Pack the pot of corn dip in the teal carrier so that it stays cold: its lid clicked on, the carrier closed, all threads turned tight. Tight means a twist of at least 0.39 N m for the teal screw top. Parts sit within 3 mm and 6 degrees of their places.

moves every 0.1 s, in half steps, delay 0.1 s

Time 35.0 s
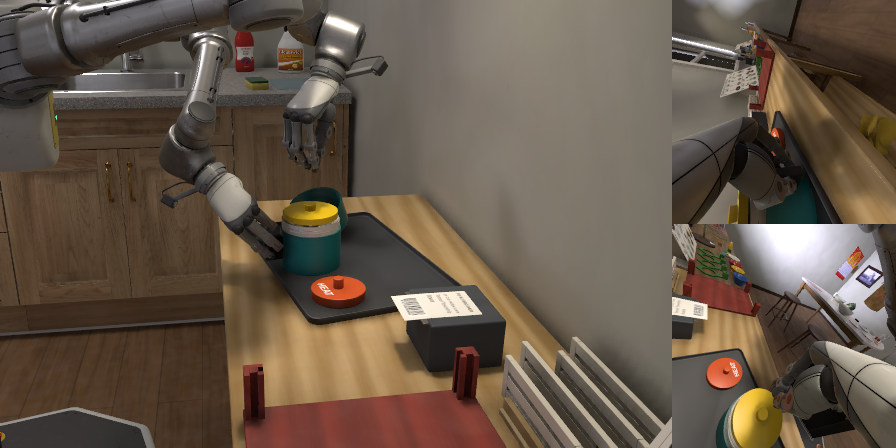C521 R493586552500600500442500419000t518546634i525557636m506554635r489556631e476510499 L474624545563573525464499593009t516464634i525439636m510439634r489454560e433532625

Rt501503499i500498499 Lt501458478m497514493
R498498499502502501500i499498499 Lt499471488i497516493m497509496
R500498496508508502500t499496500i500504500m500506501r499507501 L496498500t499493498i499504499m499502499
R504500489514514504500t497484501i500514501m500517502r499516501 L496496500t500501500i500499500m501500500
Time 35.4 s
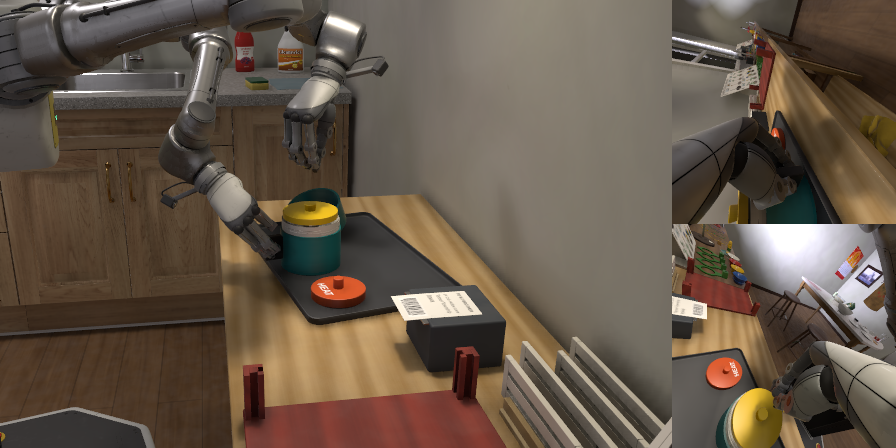C521 R494586551499600502440501420000t518546634i525558636m506556635r489557631e475511498 L474624545563573525464500593011t516465634i525438636m509438635r489454560e433533625

R506500482522522506500t497479500i501517500m500520500r500519500 L494496499
R508502477526528508500i499515500m500515500 L489492498t500500499m500500499
R511502476529532510500i499508499r500507500 L476480493t500500499i500499499m500500499
R510502478530532512500r500503500 L467464493498498499500t500503499i500497499m500497499
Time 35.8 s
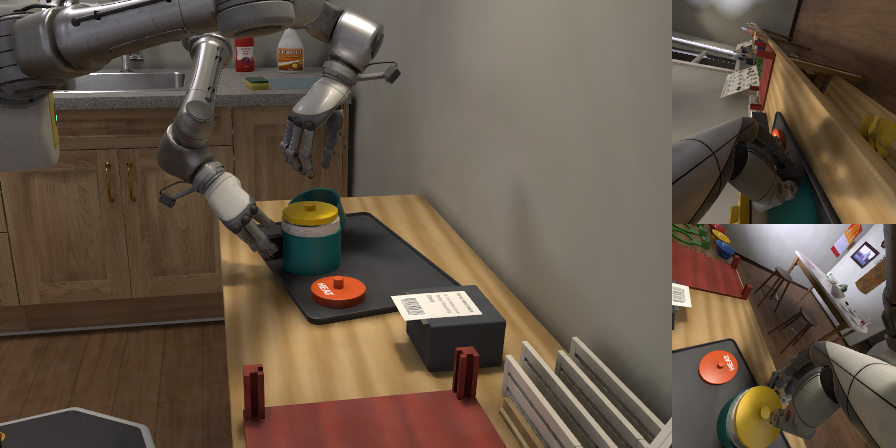C521 R496587547496597523423512437035t514526634i525576635m507576636r489576631e472512486 L471621544563573525464500593015t516467634i525436635m510436635r489454560e433531625

R510500478529532514500 L466444503493490500500t499505500i500491500m500492500r500501504
R510502478529530517500 L474430522487480502500t499507500i500489500m498488500r500503507
R510504478528528519500e485516462 L491422543485468503500t499505501m499492501r500503507
R510504478527528518500e487514467 L509422561482460503500t500502501m497497501r500501506
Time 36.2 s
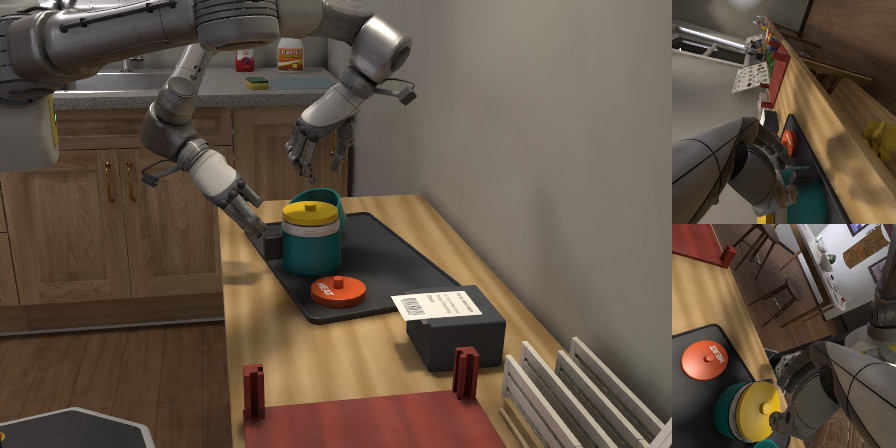C521 R498587544492591541412512455035t514525634i525577635m507577636r489577631e469516476 L467609548559576527452506588032t515474634i525426635m509425635r489457567e432525630

R509502480525526517500 L521426568479456504500r500500504
R507500483519520515500 L533438567480454502500
R504500489514512512500 L548460565481452501500e495508541
R501502494508508507500 L565484560483452502500r500500501
